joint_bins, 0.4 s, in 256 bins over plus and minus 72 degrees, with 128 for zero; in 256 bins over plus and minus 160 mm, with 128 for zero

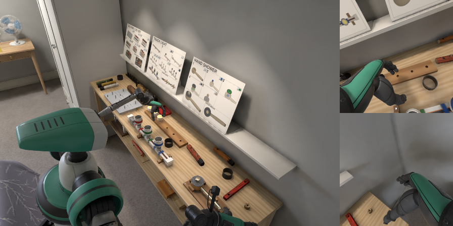R joints -10 61 45 122 43 -73 95, 499 -501 269, 72 25 -64, 34 -94 1, 96, tips 15 -12 123, 21 106 124, 4 106 125, -13 107 122, -28 104 102. L joints 66 53 -35 80 67 -74 27, 638 343 166, -2 -32 -95, -99 -14 6, 67, tips 15 -6 124, 24 -87 125, 6 -88 125, -10 -41 64, -21 -38 58. Torso joints 216. Base. Camera 9 -760 1096, 45 68 -58, 84 -54 1

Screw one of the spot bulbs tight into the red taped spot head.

128 128 128 128 128 128 128 255 128 128 128 128 128 128 128 128 128 128 128 128 128 128 128 148 114 117 95 100 127 129 178 128 128 128 128 128 128 128 128 128 128 128 129 128 127 129 128 128 128 128
